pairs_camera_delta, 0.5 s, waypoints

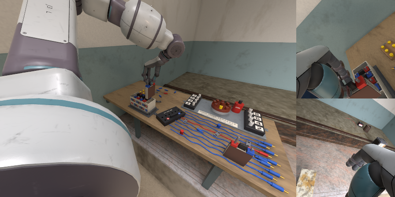R 678 155 9, 0 85 52, 94 -17 29, 119, tips 21 -14 152, 30 130 154, 6 130 155. L 12 -109 654, -16 88 45, 80 38 -46, 3, tips 22 -46 153, 33 -70 155, 8 -69 153. Base. Head 70 31. Camera 497, 0 -86 -52

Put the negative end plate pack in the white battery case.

R: position x=+0 y=+0 z=-1 | L: position x=+1 y=+18 z=+11 rotation rx=+0.0 ry=-0.4 rz=-0.3 grip=-3 thumb thumb_x=+6 thumb_y=-25 thumb_z=-10 index index_x=-3 index_y=+18 index_z=-7 middle middle_x=+0 middle_y=+9 middle_z=-4 | base forward=+0 left=+0 turn_left=+0.0
